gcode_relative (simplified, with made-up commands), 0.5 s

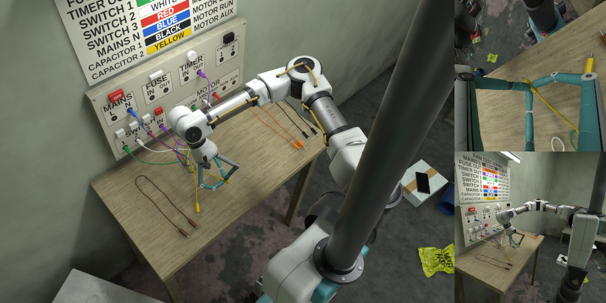R 427 -117 47, -46 -21 -86, 72 48 -50, 7, tips 0 -6 164, 11 5 167, -10 4 167. Base. Camera -17 295 1036, 44 -41 -80, -66 -75 1

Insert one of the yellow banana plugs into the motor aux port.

G91 G1 X47.1 Y-83.2 Z36.0 A15.6 B-8.2 C40.1 S0.0
M100 (thumb) 0.0 -1.1 1.8
M100 (index) 0.0 1.1 0.0
M100 (middle) 0.0 1.1 0.0
